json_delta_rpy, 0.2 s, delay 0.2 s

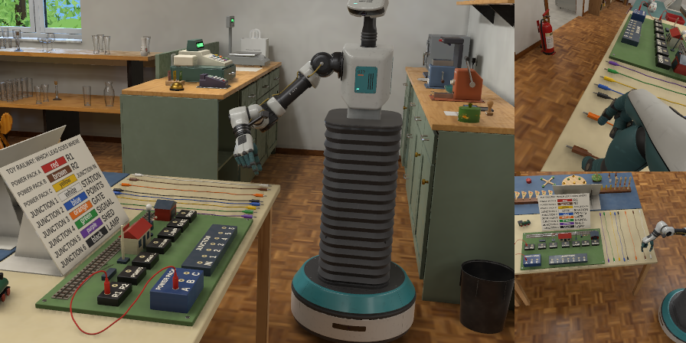R 514 -360 839, 1 43 -90, 100 0 1, 31, tips 15 15 125, 15 78 126, 6 44 74, -10 40 66, -21 39 60. Base. Camera 2615 45 1416, -95 -18 -26, -20 98 2

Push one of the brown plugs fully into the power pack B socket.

{"arm": {"position": {"x": -0.2, "y": 5.6, "z": -12.9}, "grip": 0.21, "thumb": {"thumb_x": 0.0, "thumb_y": 1.2, "thumb_z": 0.0}, "index": {"index_x": 0.0, "index_y": -1.6, "index_z": 0.0}}}
